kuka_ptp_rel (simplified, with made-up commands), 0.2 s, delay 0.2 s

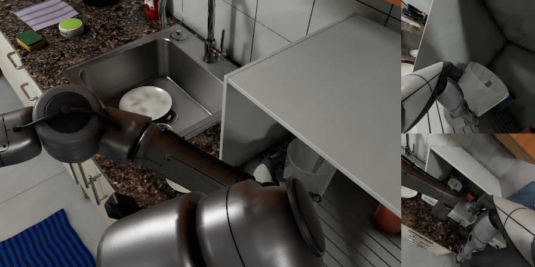R joints 76 65 -34 117 -106 104 -119, 536 -191 381, 0 0 -100, 100 0 0, 104, tips 9 -10 133, 25 112 135, 7 113 135, -11 113 131. L joints 92 9 -96 53 -151 77 1, 852 -50 181, 88 -26 -39, -28 -96 0, 92, tips 9 5 134, 25 -106 136, 6 -101 135, -11 -100 131. Torso joints 822. Camera 372 -318 842, 42 54 -73, 80 -61 0

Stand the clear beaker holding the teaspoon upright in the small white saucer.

L: PTP_REL {A1 0.15, A2 0.11, A3 0.05, A4 0.16, A5 0.10, A6 0.08, A7 -0.07}
L: GRIP(71.5)
L: SET_thumb({thumb_x -0.1, thumb_y -10.1, thumb_z -0.2})
L: SET_index({index_x -1.0, index_y 5.5, index_z 0.5})
L: SET_middle({middle_x 0.3, middle_y 4.7, middle_z 0.0})
L: SET_ring({ring_x 0.0, ring_y 4.1, ring_z -0.1})
